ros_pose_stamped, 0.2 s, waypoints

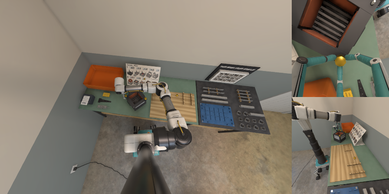R 495 197 954, 1 0 -100, -52 85 0, 24, tips 0 -19 199, 16 10 199, -16 8 199. Base. Camera 38 -5 1975, 39 -2 -92, -7 -100 0
pose: {position: {x: 0.4949, y: 0.1972, z: 0.9544}, orientation: {x: -0.272, y: 0.962, z: 0.001, w: 0.003}}
gripper: {position: 0.0245}
thumb: {thumb_x: 0.0000, thumb_y: -0.0191, thumb_z: 0.1985}
index: {index_x: 0.0162, index_y: 0.0103, index_z: 0.1994}
middle: {middle_x: -0.0159, middle_y: 0.0076, middle_z: 0.1992}
base: {forward: 0.0000, left: 0.0000, turn_left: 0.000}

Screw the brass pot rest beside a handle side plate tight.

pose: {position: {x: 0.4932, y: 0.1976, z: 0.9551}, orientation: {x: 0.280, y: 0.960, z: 0.001, w: -0.001}}
gripper: {position: 0.0101}
thumb: {thumb_x: 0.0000, thumb_y: -0.0079, thumb_z: 0.1949}
index: {index_x: 0.0011, index_y: 0.0028, index_z: 0.1943}
middle: {middle_x: -0.0012, middle_y: 0.0010, middle_z: 0.1940}
base: {forward: 0.0001, left: -0.0001, turn_left: 0.000}
